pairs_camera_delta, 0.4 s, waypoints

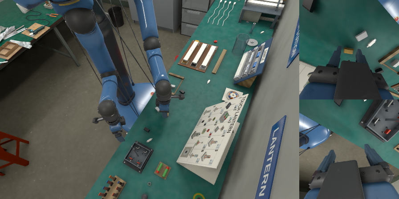R -154 169 922, 13 58 80, 21 78 -60, 94. L 91 69 988, 12 54 83, 11 -84 53, 48. Base. Camera 908, -12 -54 -83

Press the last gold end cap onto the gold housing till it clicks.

R: position x=+0 y=+0 z=+0 | L: position x=+1 y=+5 z=+7 rotation rx=+0.1 ry=+0.0 rz=+0.0 | base forward=+0 left=+0 turn_left=+0.0
